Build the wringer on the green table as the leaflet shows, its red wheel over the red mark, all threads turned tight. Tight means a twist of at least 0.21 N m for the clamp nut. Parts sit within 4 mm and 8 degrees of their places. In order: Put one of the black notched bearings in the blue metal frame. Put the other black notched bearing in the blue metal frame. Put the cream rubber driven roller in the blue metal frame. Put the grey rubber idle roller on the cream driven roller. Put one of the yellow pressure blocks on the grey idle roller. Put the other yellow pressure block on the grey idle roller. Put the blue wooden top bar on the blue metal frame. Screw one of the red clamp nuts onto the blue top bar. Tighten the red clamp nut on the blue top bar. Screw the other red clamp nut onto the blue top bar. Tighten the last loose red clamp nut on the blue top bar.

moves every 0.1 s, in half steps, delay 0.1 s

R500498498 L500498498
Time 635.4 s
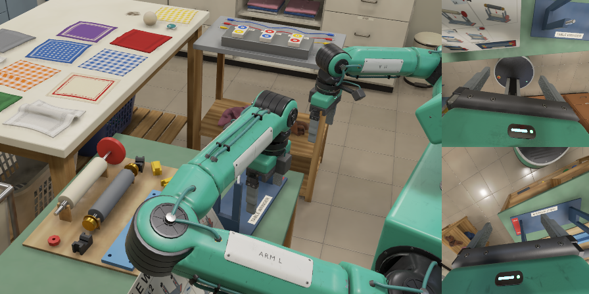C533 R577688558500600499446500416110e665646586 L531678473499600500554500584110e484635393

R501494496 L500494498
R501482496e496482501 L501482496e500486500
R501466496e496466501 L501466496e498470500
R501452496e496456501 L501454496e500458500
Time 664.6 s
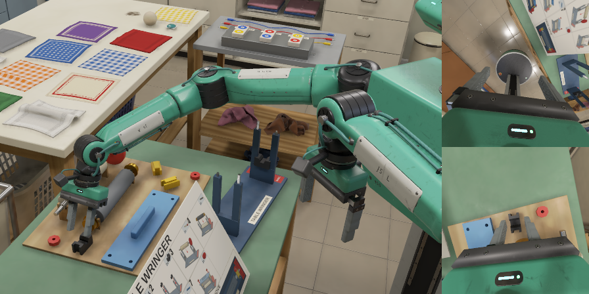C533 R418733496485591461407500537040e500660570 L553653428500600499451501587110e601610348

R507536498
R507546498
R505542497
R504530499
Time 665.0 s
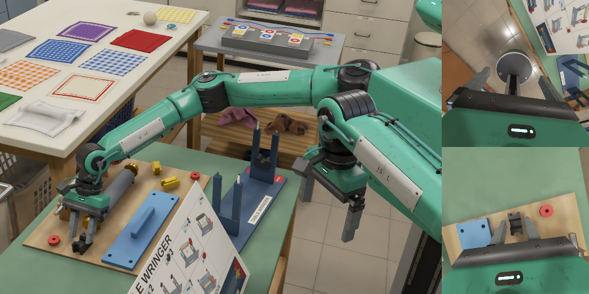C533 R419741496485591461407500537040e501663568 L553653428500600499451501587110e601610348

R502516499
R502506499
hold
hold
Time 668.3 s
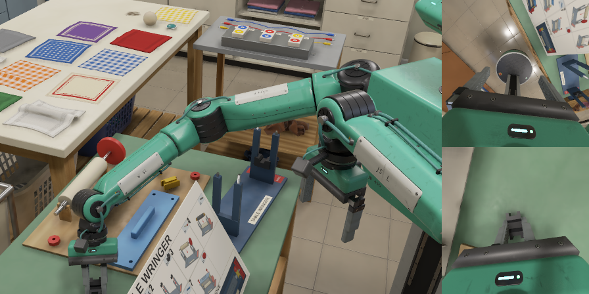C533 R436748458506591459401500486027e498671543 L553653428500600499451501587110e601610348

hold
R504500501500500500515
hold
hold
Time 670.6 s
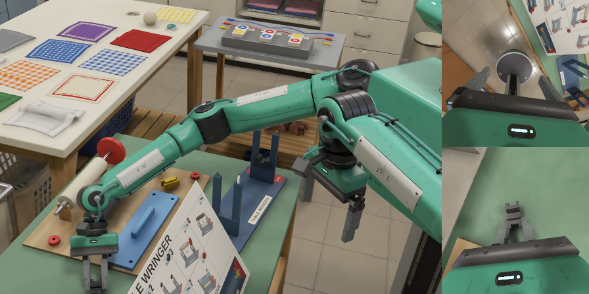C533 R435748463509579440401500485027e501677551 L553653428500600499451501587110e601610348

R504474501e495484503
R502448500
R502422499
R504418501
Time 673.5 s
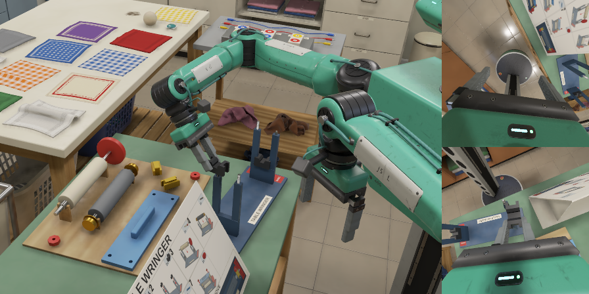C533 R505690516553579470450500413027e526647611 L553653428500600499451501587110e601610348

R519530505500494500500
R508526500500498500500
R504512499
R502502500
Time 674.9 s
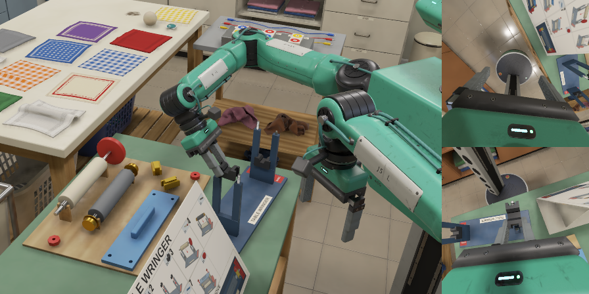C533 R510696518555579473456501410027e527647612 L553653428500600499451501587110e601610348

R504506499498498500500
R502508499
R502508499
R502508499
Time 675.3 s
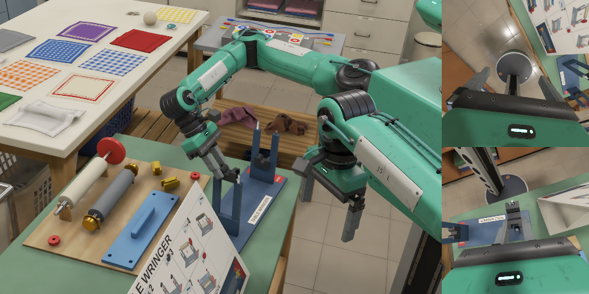C533 R510698517556578473456500410027e527648612 L553653428500600499451501587110e601610348

R502508499
R502508499
R502506499
hold
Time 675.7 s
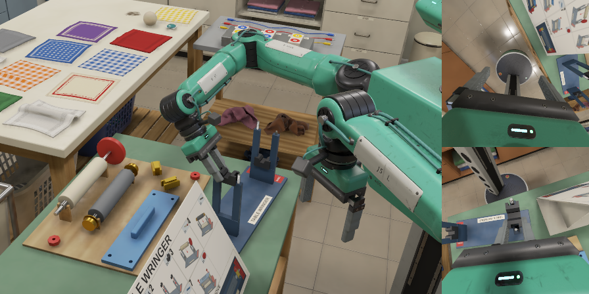C533 R510700517556578473456500410027e527648612 L553653428500600499451501587110e601610348

R504498501
hold
hold
R502514499
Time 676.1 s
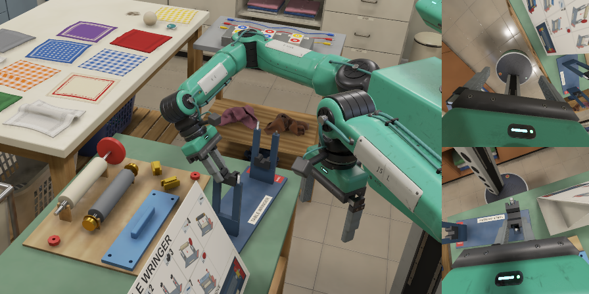C533 R510700517556578473456500410027e527648612 L553653428500600499451501587110e601610348

R502532499e493500494
R502550499e492504492
R500560498e492512492
R502570500e492522490
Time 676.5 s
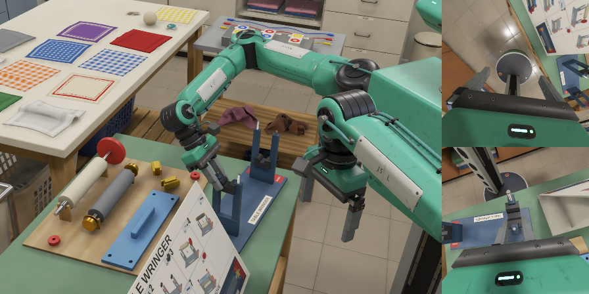C533 R510709517556578473456500410027e526649612 L553653428500600499451501587110e601610348

R502566500
R502564500
R502554499
R502540499
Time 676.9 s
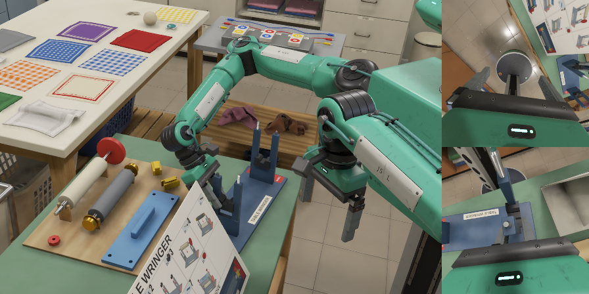C533 R510724517556578473456500410027e525653610 L553653428500600499451501587110e601610348

R500522500
R502512499
R502508499
hold
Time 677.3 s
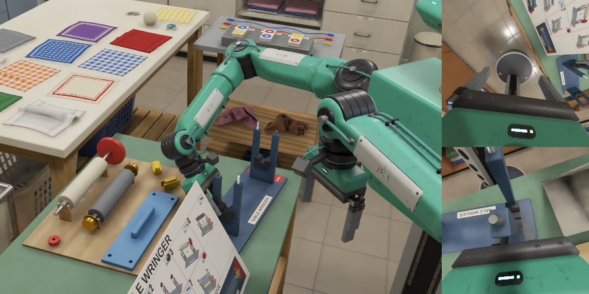C533 R510729517556578473456500410027e524655608 L553653428500600499451501587110e601610348

R502498500500500500513
hold
hold
hold
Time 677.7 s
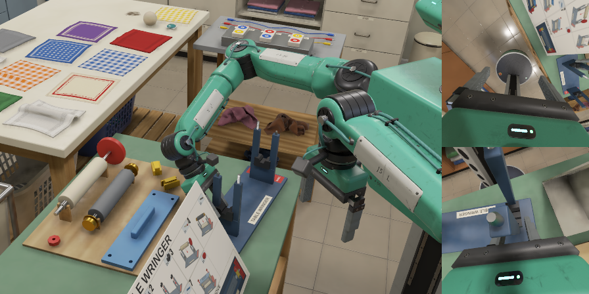C533 R510730517556578473456500410040e524655608 L553653428500600499451501587110e601610348

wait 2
R502500499
Re495496495 L502492499e498494500
Re496490493 L502484499e498486500
Re496486493 L504478499e498480500
Re494486492 L504474499e500478500
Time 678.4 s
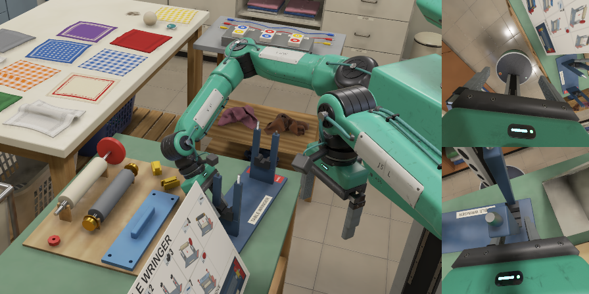C533 R510730517556578473456500410040e524654608 L553651428500600499451501587110e601608348

Re494482490 L502468499e500472502
Re492480490 L502464500e498468500
Re493478488 L504462501e498464500
R502500499e493478488 L504460499e498464500
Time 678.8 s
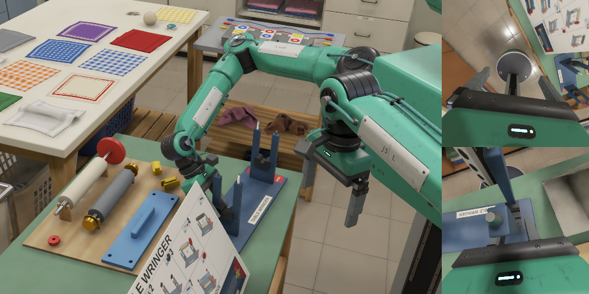C533 R510730517556578473456500410040e523650606 L553644428500600499451501587110e601601348

Re493478488 L504458499e498462500
Re493478488 L502460499e498462500
Re495480488 L502464499e498464500
R502498500e495482488 L504466499e498468500
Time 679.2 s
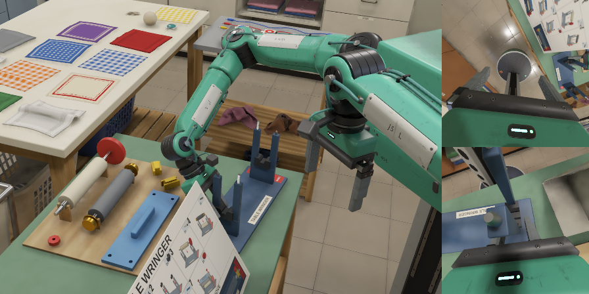C533 R510730517556578473456500410040e522644604 L553635428500600499451501587110e601593348

Re494486490 L504470499e498474500
R502496499e496488491 L502476499e500478500
R502496499e496492493 L502482499e498484501
L504488499
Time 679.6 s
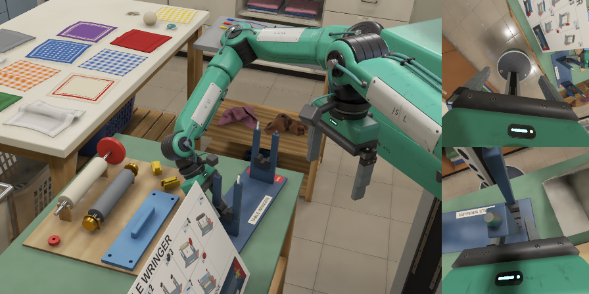C533 R510730517556578473456500410040e521641602 L553629428500600499451501587110e601586348

L504494501
hold
hold
hold
R486494505503508505534
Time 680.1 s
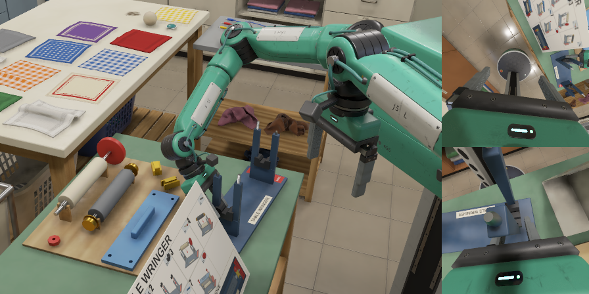C533 R510730517556578473456500410040e521640602 L553628428500600499451501587110e601585348

R464492512506516508500
R431488522511530513500
R404486532514542520500
R386482538517548523500
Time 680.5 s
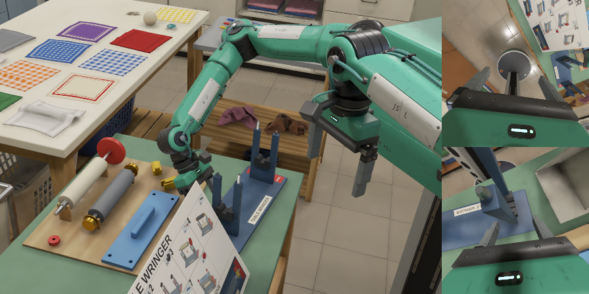C533 R501729520548583470445501416074e522638604 L553628428500600499451501587110e601585348

R377480542519552523500
R376480544519552525500
R374480545518552527500
R374480545519554525500
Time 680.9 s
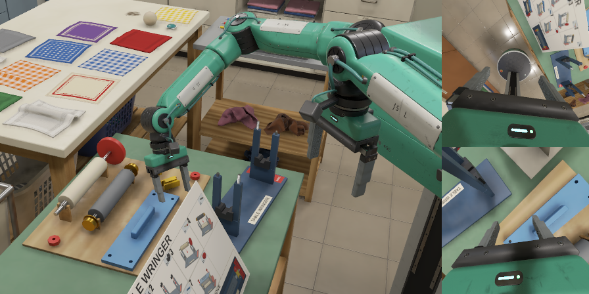C533 R475725529520593469418499443074e523634606 L553628428500600499451501587110e601585348

R376478546519554525500e480494481
R375478548521554526500
R373476549520554528500
R377478548521554526500
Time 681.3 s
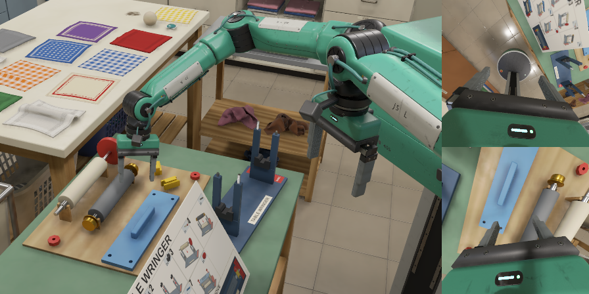C533 R446721540492598480403488479074e520632603 L553628428500600499451501587110e601585348

R379476549519554525500
R393478544517548523500
R410482538516540520500
R438494526513528515500
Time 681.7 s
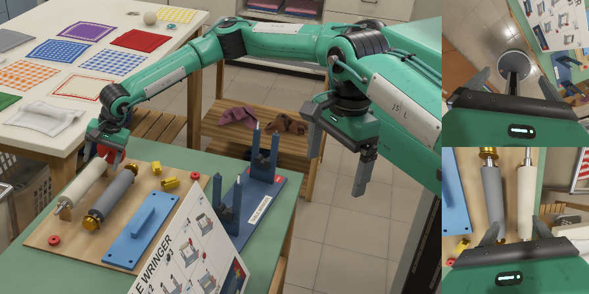C533 R420717550471596501405471515074e513634594 L553628428500600499451501587110e601585348

R463506516508518510500
R484510508505508505500 L504498499
R498510501
hold
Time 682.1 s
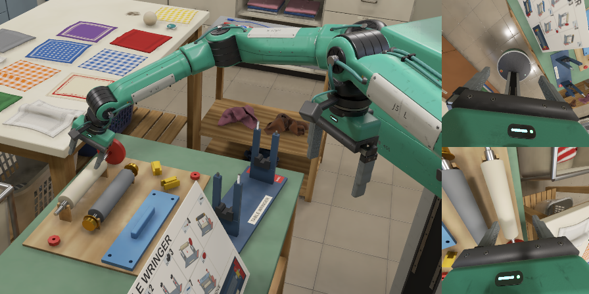C533 R409718555465593511411463527074e509636587 L553628428500600499451501587110e601585348

hold
hold
hold
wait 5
R502512499
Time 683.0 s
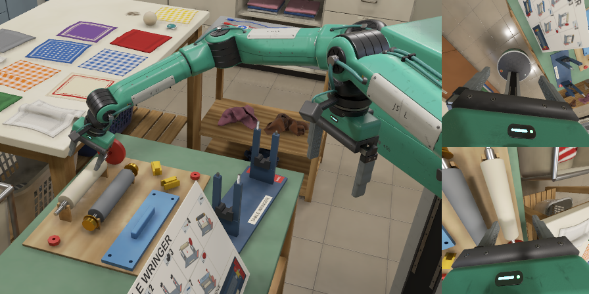C533 R409719555464593512411463527074e509637587 L553628428500600499451501587110e601585348

R502530499
R503550497
R503564497498500501500
R502560499
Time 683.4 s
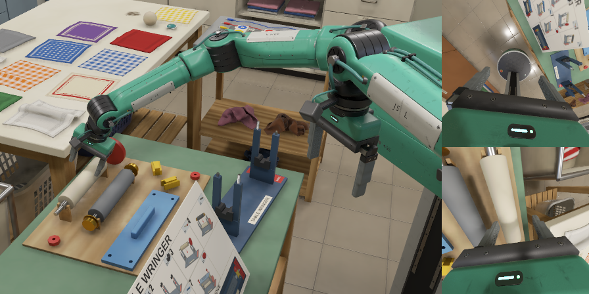C533 R409725555465593512411463527074e508640584 L553628428500600499451501587110e601585348

R502544499
R502524499
R504510499
hold
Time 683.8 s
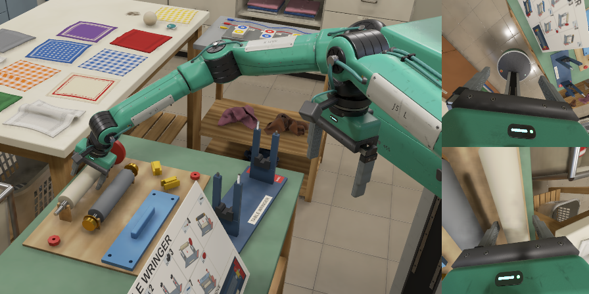C533 R409736554464593511411463527074e508645580 L553628428500600499451501587110e601585348

hold
R502496500500500500460
R502498499500500500460
R502496499500500500460
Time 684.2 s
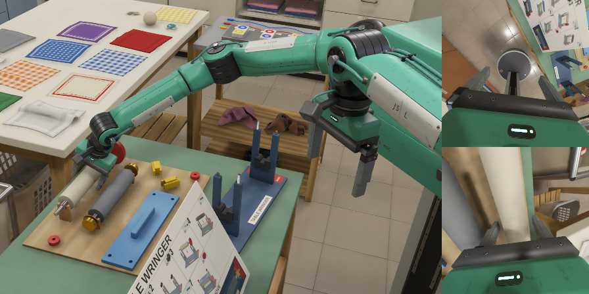C533 R409737555464593511411463527062e508646580 L553628428500600499451501587110e601585348

R502496499500500500490
R502494499500500500490
R502484499502500500490
R504470499
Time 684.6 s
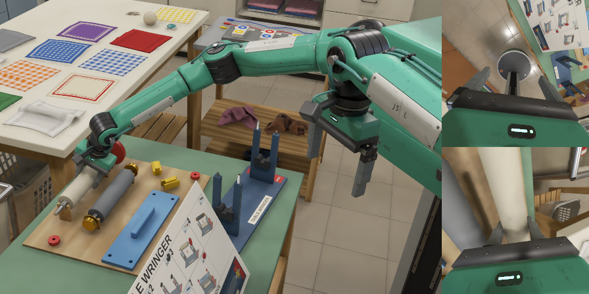C533 R409737555465593511411463527050e508646580 L553628428500600499451501587110e601585348

R504440499
R504414499
R504400499e499458522
R504406499e500460518
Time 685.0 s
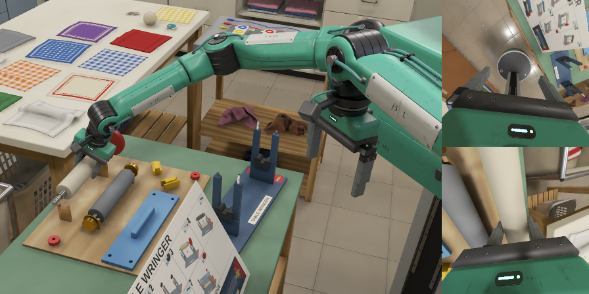C533 R409725554464593511411463527050e509641584 L553628428500600499451501587110e601585348

R504426499e499470512
R502446499
R502468499
hold
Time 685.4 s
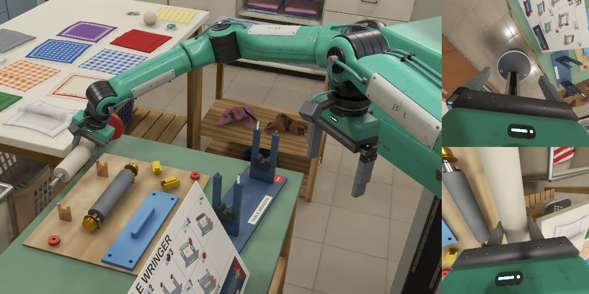C533 R409712554464593511411463527050e509634589 L553628428500600499451501587110e601585348

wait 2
L504494499
Re496496491 L504488499e498492501
R504492499e495490488 L506482499e496484501
Re495486486 L507476498e496478501
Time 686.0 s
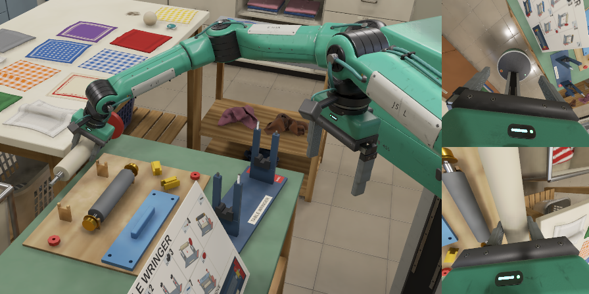C533 R409712554464593511411463527050e509633589 L553627428500600499451501587110e601584348

Re494486484 L505470497e496474501
Re494482482 L504466499e496470501
Re493480480 L504464499e496466501
Re493480480 L504460499e496464501
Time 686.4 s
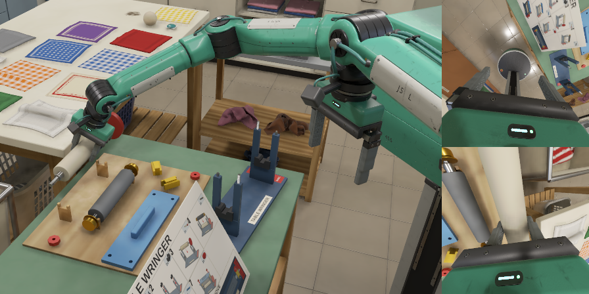C533 R409712554464593511411463527050e509629587 L553621428500600499451501587110e601577348

Re493480480 L506460499e496464501
Re493480478 L506460499e498462501
R504490499e493480478 L504460499e498464501
R504490499e495484478 L505462497e496468501
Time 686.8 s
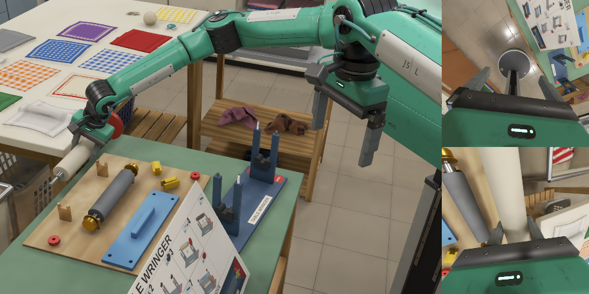C533 R409712554464593511411463527050e508624584 L553612428500600499451501587110e601569348

Re495486478 L505466497e496470501
R504488499e497486481 L504472499e496476501
Re496490485 L506480499e496482501
L506484499e498486501
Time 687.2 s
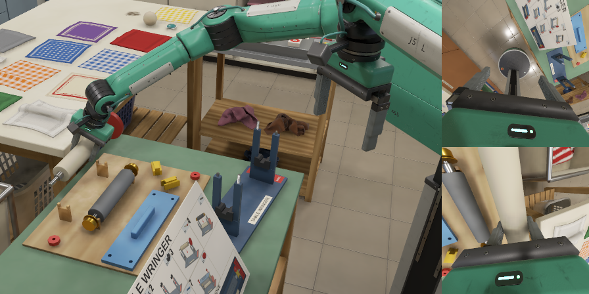C533 R409712554464593511411463527050e508621581 L553605428500600499451501587110e601562348

Le496496501
hold
hold
R508472500
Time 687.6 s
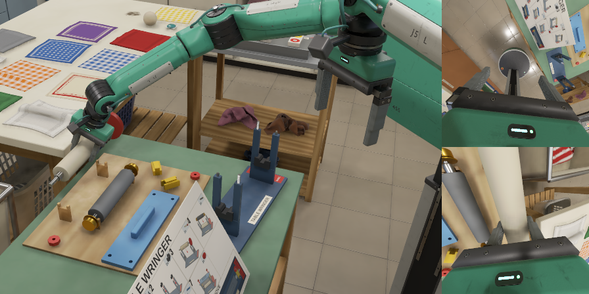C533 R409712554464593511411463527050e508620580 L553603428500600499451501587110e601560348

R515456499
R535450498500502498500
R563454497499502496500
R591458498498502493500
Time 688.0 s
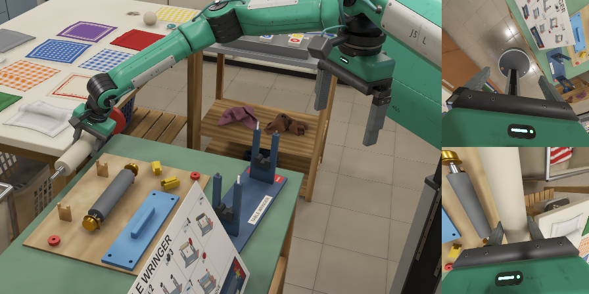C533 R412707554465593511411463528050e509616585 L553603428500600499451501587110e601560348

R614460497496504491500
R625462495497504489500
R627464496497504489500
R627464494497504489500
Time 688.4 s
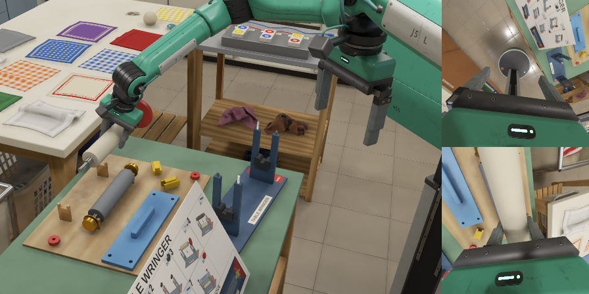C533 R435699554471595509410470531050e518608601 L553603428500600499451501587110e601560348

R629462494499504487500
R629462494499504487500
R629464494497504489500
R627464496497504489500
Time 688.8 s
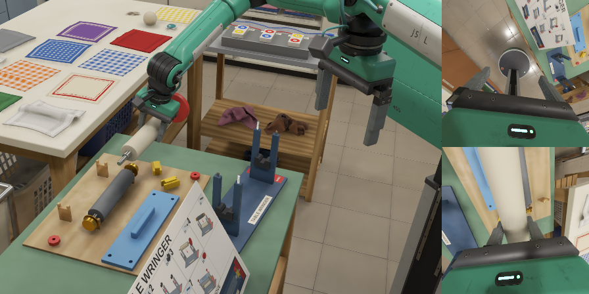C533 R462692553479598508409478535050e529600613 L553603428500600499451501587110e601560348

R627464496497504489500
R627464494497504489500
R629464494497504487500
R630464497497504487500
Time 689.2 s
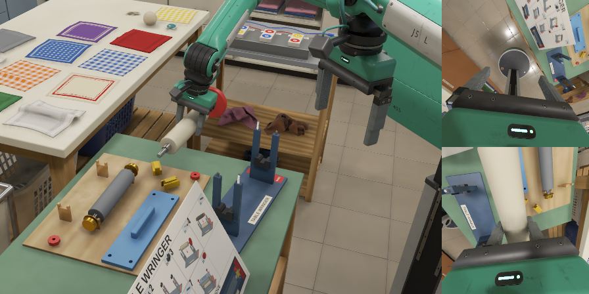C533 R489685552487599505409486539050e540592622 L553603428500600499451501587110e601560348

R629468496497506489500
R623484495498504489500e535478517
R614506495498504489500e526490512
R590540495498502491500
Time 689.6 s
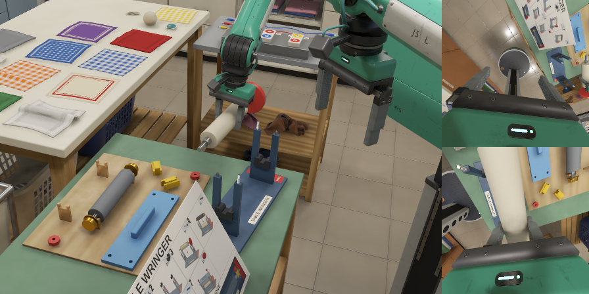C533 R515680551495600502410494543050e550584628 L553603428500600499451501587110e601560348

R563570497500502492500
R537596499
R515606499500500498500
R506604499
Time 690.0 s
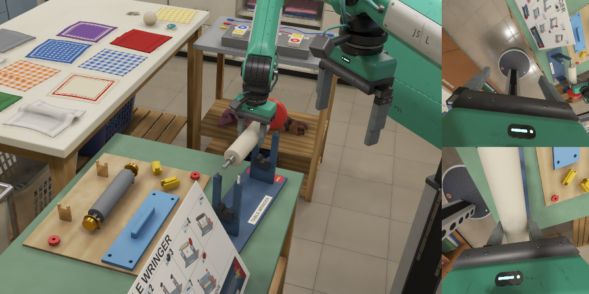C533 R529696551500600501410499545050e546589626 L553603428500600499451501587110e601560348

R506592499
R506566499
R504546499
R502524499
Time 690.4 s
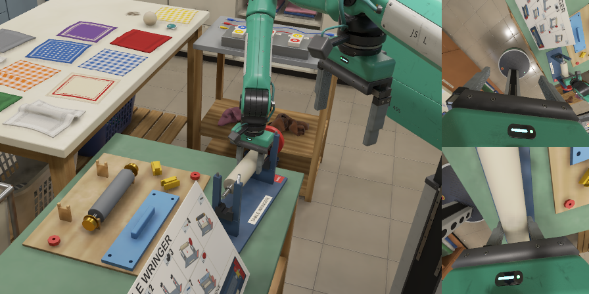C533 R530718551500600500410500544050e537601620 L553603428500600499451501587110e601560348

R502508500
hold
hold
hold
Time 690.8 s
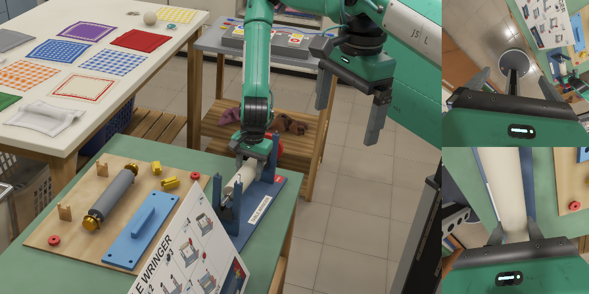C533 R530723551500600500410500544050e535604618 L553603428500600499451501587110e601560348

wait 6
R504494499
R506498499502500499500
R506500499
R506502501500500498500
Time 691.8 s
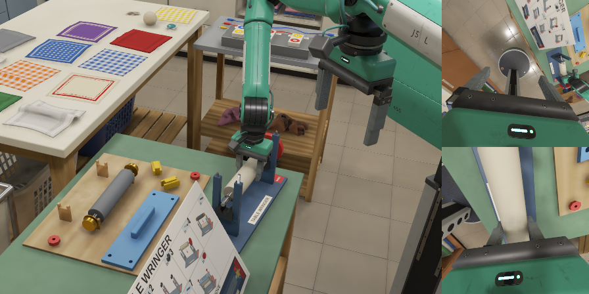C533 R530723551500600501410500544050e535604618 L553603428500600499451501587110e601560348

R506502501500500498500
R506500501502500499500
R504500499502500499500
R504502499
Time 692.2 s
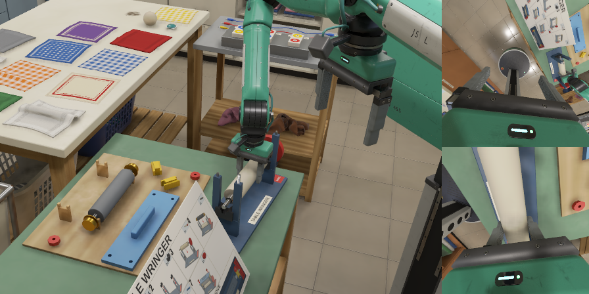C533 R531725551502600501410501544050e535605617 L553603428500600499451501587110e601560348

R502502499
R502502499
R502502499
R504502499
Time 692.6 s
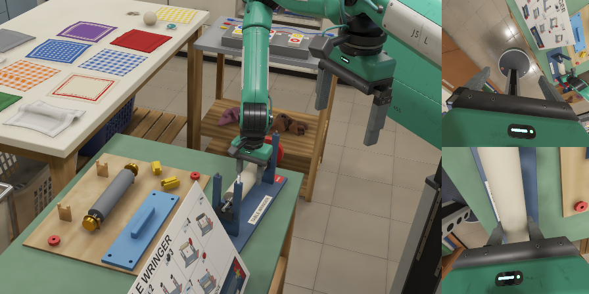C533 R531727551502600501410501544050e534607616 L553603428500600499451501587110e601560348

R504500501
R504500501
R502500500e492502492
hold
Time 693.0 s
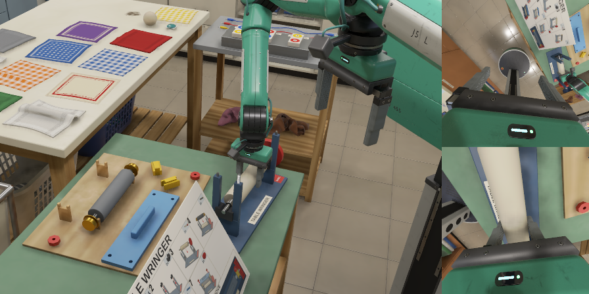C533 R531729551502600501410501544050e533608616 L553603428500600499451501587110e601560348

R502502499500500500513
hold
R502498500
hold
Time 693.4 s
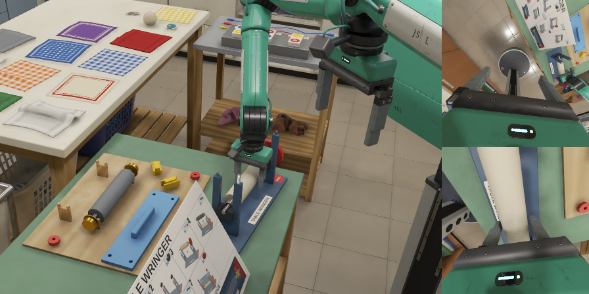C533 R531730551502600501410501544063e533608615 L553603428500600499451501587110e601560348

hold
hold
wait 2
R502496499
L504502499
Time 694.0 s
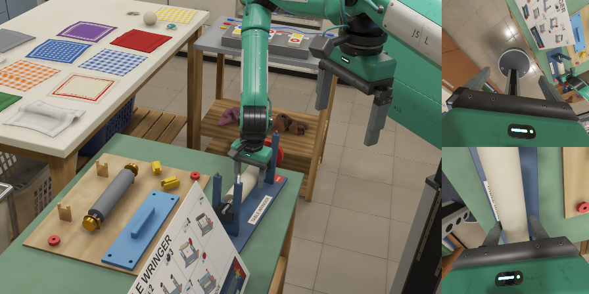C533 R531729551502600501410501544063e533607615 L553603428500600499451501587110e601560348

Re501504502 L504510499e498512500
Re504508507 L504516499e500520500
Re508510510 L504522499e500526502
Re510512511 L502526499e498532500
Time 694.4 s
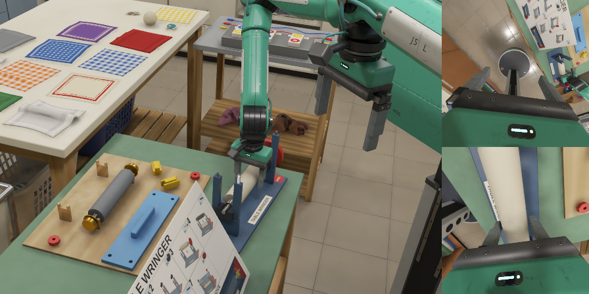C533 R531729551502600501410501544063e533608616 L553606428500600499451501587110e601562348

Re510512511 L502532499e498536500
R504496501e512514511 L504536499e500538500
Re513516514 L504536499e500540502
Re515518514 L504536499e500542502
